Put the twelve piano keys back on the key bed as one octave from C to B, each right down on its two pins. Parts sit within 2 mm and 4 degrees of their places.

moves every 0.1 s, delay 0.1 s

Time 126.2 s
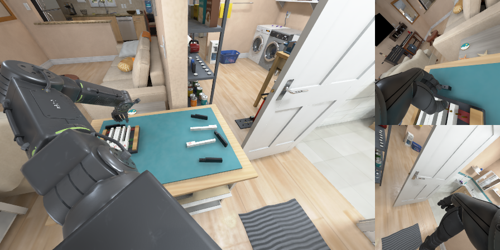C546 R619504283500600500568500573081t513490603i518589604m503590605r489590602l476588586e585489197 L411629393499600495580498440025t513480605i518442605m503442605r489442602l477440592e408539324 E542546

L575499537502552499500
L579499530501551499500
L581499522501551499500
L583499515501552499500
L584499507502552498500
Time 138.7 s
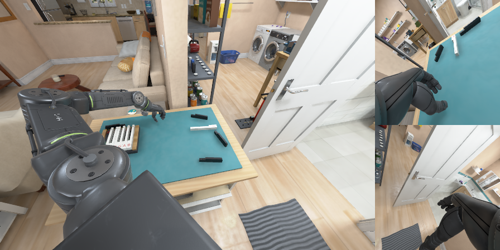C546 R619504283500600500568500573081t513490603i518589604m503590605r489590602l476588586e585489198 L467628394499600498424498435025t513480604i517442605m504442605r490441602l477440592e409554327 E542546

L584498515502466500500
L585497511503464500500e551512539
L585497504503462500500e562512540
L585497497503461500500
L582497488503462500500
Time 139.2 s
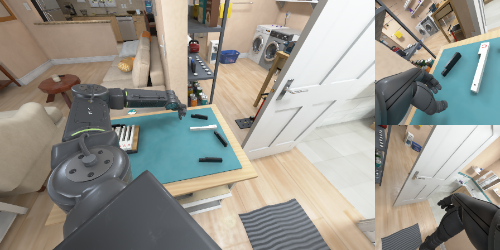C546 R618504282500600500568500573081t513490603i518589604m503590605r489590602l476588586e585489197 L501629398500600498465498406025t513480604i517442605m504442605r490441602l477440592e430559342 E542546

L576498481502463500500
L562504478502468500500
L546514479501475500500
L528522484501484500500
L514524491
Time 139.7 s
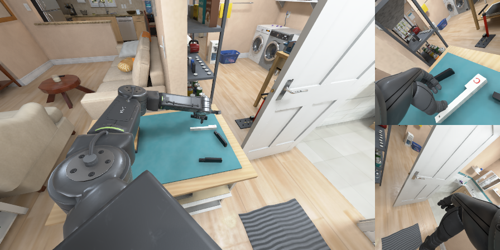C546 R618504282500600500568500573081t513490603i518589604m503590605r489590602l476588586e584489197 L524631391501600499505499400025t513480604i517442605m504442605r490441602l477440592e452565348 E542546

L505519496
hold
hold
hold
hold
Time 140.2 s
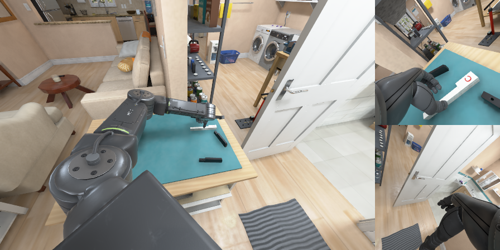C546 R618504282500600500568500573081t513490603i518589604m503590605r489590602l476588586e584489197 L527637389501600500509500400025t513480604i517442605m504442605r490441602l477440592e458569348 E542546

L498506500500500501500e503500500
L497513501e506502500
L498517501
L499518500t500497500i500503500m500503500r500502500l500503500
L500514499t500494500i500505500m500505500r500505500l500505500
L499510499m500505500l500505500
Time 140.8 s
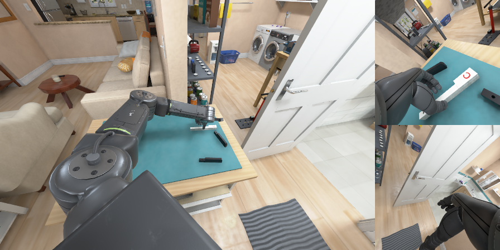C546 R618504282500600500568500573081t513490603i518589604m503590605r489590602l476588586e584489197 L526643390500600500509500400023t513479605i517443605m504443605r490442602l477441592e460571348 E542546

Lt500495500i500505500m500505500r500505500l500506500
Lt500496500i500505500m500505500r500505500l500506500
Lt500496500i500505500m500505500r500505500l500506500
Lt500499500i500505500m500506500r500505500l500506500
Lt499500500i500506500m500500499r499500500l500506500
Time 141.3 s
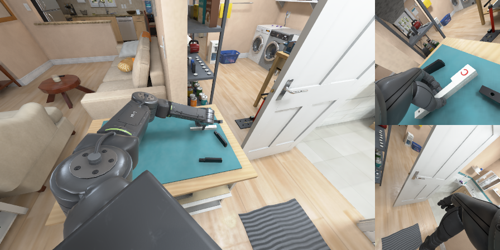C546 R618504282500600500568500573081t513490603i518589604m503590605r489590602l476588586e584489197 L526645390500600500509500400011t513473605i517450606m504450606r490449602l476450592e460572348 E542546

Lt500493498i500503499m500502499r500501500l501504500
Lt501485495i500504498m500502498r500501500
Lt502480493i500507496m500505498r501502499
Lt502482494r500503499
Li499509496
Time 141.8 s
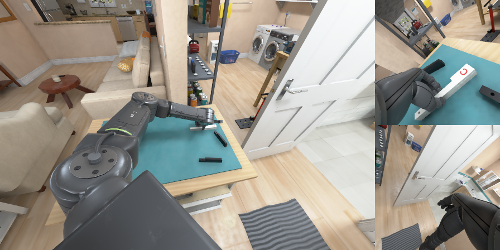C546 R618504282500600500568500573081t513490603i518589604m503590605r489590602l476588586e584489197 L526645390500600500509500400009t513472604i518451605m503450605r490450602l477455592e460572348 E542546

L499495499m500506498
L499487499
L498474499500501500500t500484494
L496461499500504500500
L488454500500511500500
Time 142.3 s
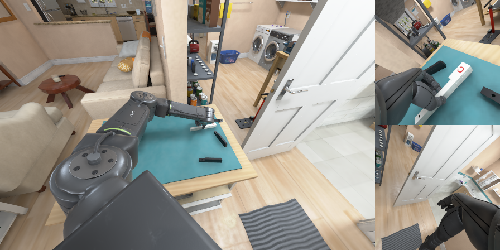C546 R618504282500600500568500573081t513490603i518589604m503590605r489590602l476588586e584489197 L526640390500600500508500400008t514471604i517450605m503451605r489452602l477455592e458569348 E542546

L475456500500521500500
L460466501500533500500
L447480502499545500500
L439491502499552500500
L437497502499554500500t498485495i500511497
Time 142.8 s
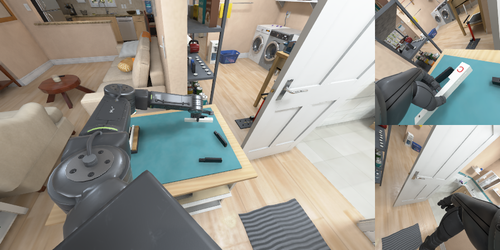C546 R618504282500600500568500573081t513490603i518589604m503590605r489590602l476588586e584489197 L513627391499600499468499405008t514471604i517450605m503451605r489452602l477455592e433560343 E542546

L439498502500552499500
L442498503500549499500
L445498504501547498500
L444498504500547498500
L443498504500549498500
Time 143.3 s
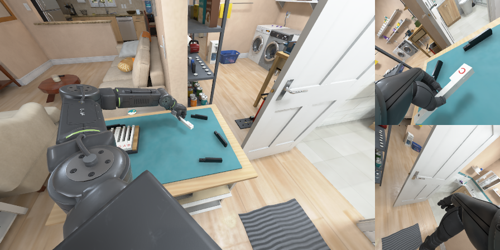C546 R618504282500600500568500573081t513490603i518589604m503590605r489590602l476588586e585489197 L489627392497600499414497450008t513472605i517451606m503451605r489452602l477455592e417556334 E542546

L442497503500551498500
L444497503500551498500
L451497502500545498500
L463497501500534498500
L477498499500522499500
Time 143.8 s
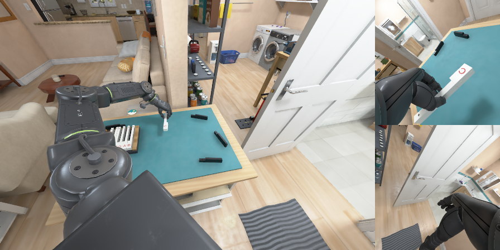C546 R618504282500600500568500573081t513490603i518589604m503590605r489590602l476588586e585489197 L466626394499600501401499515008t513472605i517451606m503451605r489452602l477455592e420558335 E542546

L488499499
hold
hold
hold
hold
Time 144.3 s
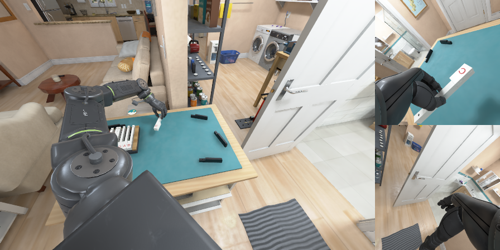C546 R618504282500600500568500573081t513490603i518589604m503590605r489590602l476588586e585489197 L462626394500600501404499529008t513472605i517451606m503451605r489452602l477455592e421559337 E542546

B500500503
B498502514
B496504530
B494506546
L497499499 B492507558
B490508567
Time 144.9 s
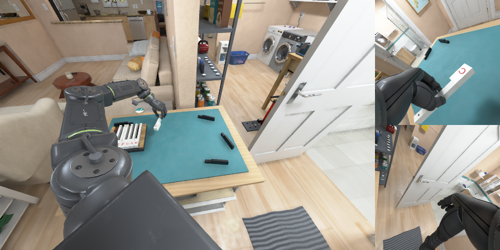C546 R618504282500600500568500573081t513490603i518589604m503590605r489590602l476588586e584489199 L461626394499600501404499529008t513472605i517451606m503451605r489452602l477455592e417559335 E542546

B490508571
B490508571
B491508565
B492507556
B494506544
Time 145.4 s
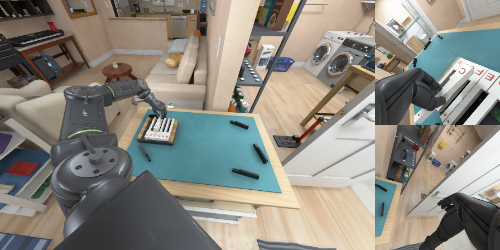C546 R618504282500600500568500573081t513490603i518589604m503590605r489590602l476588586e585489197 L462626394500600501404499529008t513472605i517451606m503451605r489452602l477455592e421559336 E542546

B496504528
B499501512
Lt498483494i500510496m501504498
hold
hold
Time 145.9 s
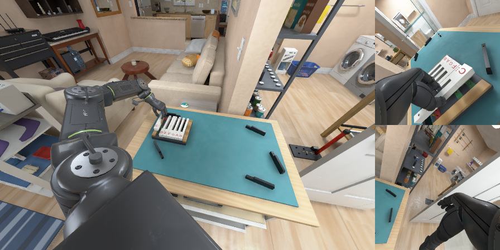C546 R619504282500600500568500573081t513490603i518589604m503590605r489590602l476588586e585489197 L462626394500600501404499529008t513472605i517451606m503451605r489452602l477455592e422559336 E542546

hold
L498501499
L498508498499500499500
L498515497
L498515497499500499500
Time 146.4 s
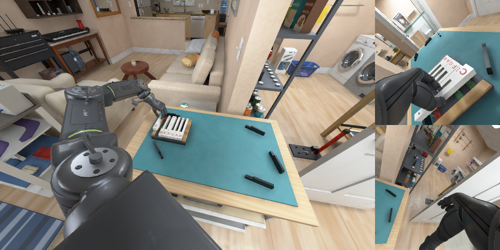C546 R618504282500600500568500573081t513490603i518589604m503590605r489590602l476588586e585489197 L461628394500600500404500529008t512472605i518451605m504451605r489451602l477455592e422560337 E542546

R501500498 L499510498
L499505499
L499503499499500500500
L500504499t500483494
L500504499
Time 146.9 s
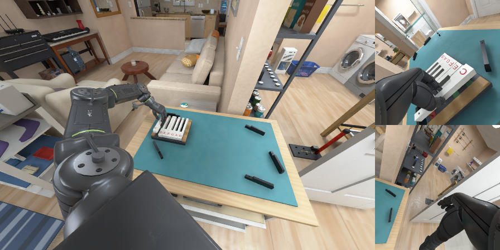C546 R618504282500600500568500573081t513490603i518589604m503590605r489590602l476588586e585489197 L461632394501600499404501529008t512472605i518451605m504451605r489451602l477455592e423561337 E542546

R501500498 L501503499499500501500
hold
L500500498
hold
hold
hold
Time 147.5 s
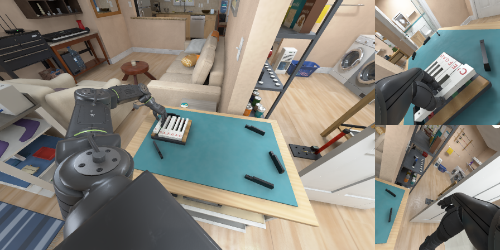C546 R619504282500600500568500573081t513490603i518589604m503590605r489590602l476588586e585489197 L461633394500600498404501529008t513472605i518451605m504451605r489451602l477455592e424562338 E542546

hold
L500498499501499499500
L501498498501498499500
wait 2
L500501498
L500504499501500500500
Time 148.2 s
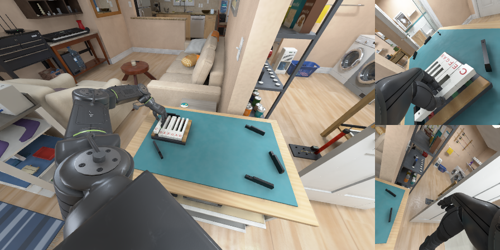C546 R619504282500600500568500573081t513490603i518589604m503590605r489590602l476588586e585489197 L461633394501600498404501527008t513472605i518451605m504451605r489451602l477455592e423561338 E542546

L500506499t501483494i499510496
L501506499501499500500
L501506498501499500500
L500505498502499500500
L500504498
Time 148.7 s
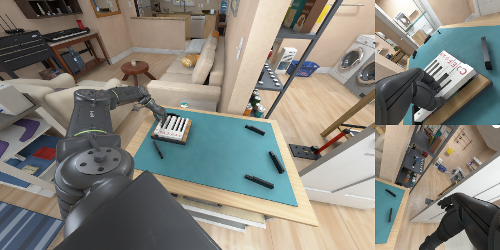C546 R619504282500600500568500573081t513490603i518589604m503590605r489590602l476588586e585489197 L461636394501600499404501527008t513472605i518451605m504451605r489451602l477455592e424562338 E542546

hold
hold
hold
Lt501487496i499508497m500503499
Lt500496499i500503499m500501500r500501500
Lt500501500i500499500m500499500r500499500
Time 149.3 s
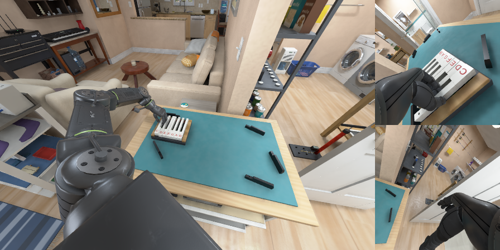C546 R619504282500600500568500573081t513490603i518589604m503590605r489590602l476588586e585489197 L461637394501600501404501526009t513472605i517451605m503451606r489451602l477455592e423562337 E542546

Lt500501500i500499500m500499500r500498500l500498500
Lt500501500i500498500m500498500r500497500l500497500
Lt500502500i500498500m500497500r500497500l500496500
Li500498500
Li500498500r500498500l500497500
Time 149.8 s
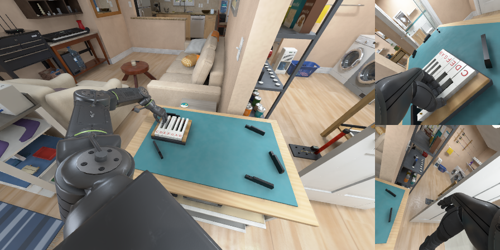C546 R619504282500600500568500573081t513490603i518589604m503590605r489590602l476588586e585489197 L461637394501600501404501526015t513475605i517448606m503448606r489448602l477451592e423562337 E542546

Lt500500499l500494500
Ll500494500
L500498498t500499500
L500494498
L500490498
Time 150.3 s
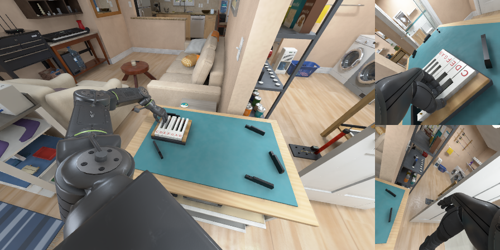C546 R619504282500600500568500573081t513490603i518589604m503590605r489590602l476588586e585489197 L461637394501600501404501526016t513475604i517447606m503447606r489446602l477445592e423562337 E542546

L500485499
L500483499
L500483499
L500485498
hold
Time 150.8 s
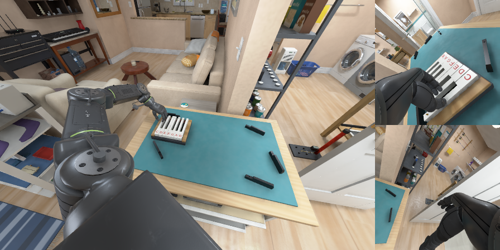C546 R619504282500600500568500573081t513490603i518589604m503590605r489590602l476588586e585489197 L461631394501600501403501526015t513475605i517447606m503447606r489446602l477445592e421560336 E542546

hold
L500498499
hold
hold
hold
L506499494500498500500t500504500i500495500m500495500r501495500l500495500
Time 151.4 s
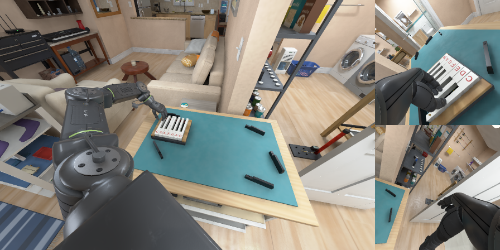C546 R619504282500600500568500573081t513490603i518589604m503590605r489590602l476588586e585489197 L461630394501600501404501526015t513475605i517447606m503447606r489446602l477445592e421560336 E542546

L514499488500496500500t500505500
L530499478500491500500
L544499468500486500500
L557499459500482500500
L564498453500479499500
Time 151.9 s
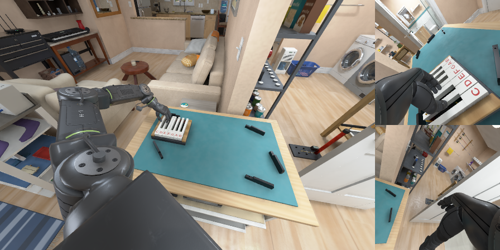C546 R619504282500600500568500573081t513490603i518589604m503590605r489590602l476588586e585489197 L471630387500600501401500515025t513479605i517442606m503442606r490441602l477440592e415557332 E542546

L569498450500478499500
L570498449500478499500
L571498448500478499500
L572498448500478498500
L572498448500478498500e529513521
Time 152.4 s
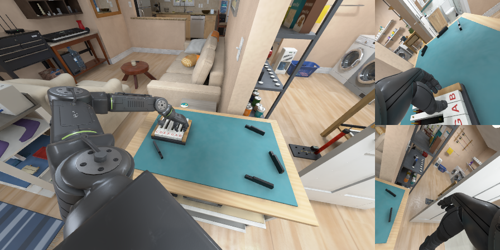C546 R619504283500600500568500573081t513490603i518589604m503590605r489590602l476588586e585489198 L498630367498600501401498484025t513479605i517442606m503442606r490441602l477440592e416558333 E542546

L572498449500477498500
L571497451501477498500
L571498451501476498500
L571497451501476498500
L570498451501476498500e583537519
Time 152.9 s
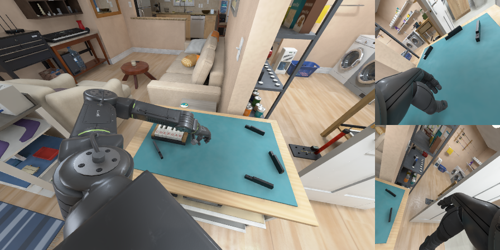C546 R619505282500600500568500573081t513490603i518589604m503590605r489590602l476588586e585489197 L527630346499600500411499454025t513479605i517442606m503442606r490441602l477440592e437568344 E542546

L570498450501477499500e592535512
L570499450501477499500e602522506
L571499448500478500500e616488502
L570499449500478500500e627452493
L569498451501478500500e628435477
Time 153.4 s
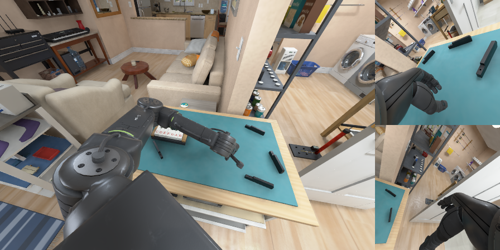C546 R618504282500600500568500573081t513490603i518589604m503590605r489590602l476588586e584489197 L553630327500600499428499430025t513479605i517442606m503442606r490441602l477440592e470576346 E542546

L566498454502477500500e618441458
L559500458501479500500e596459449
L549503463501483499500e571478450
L534509474500489499500e547490460
L520512484500493499500e529496472
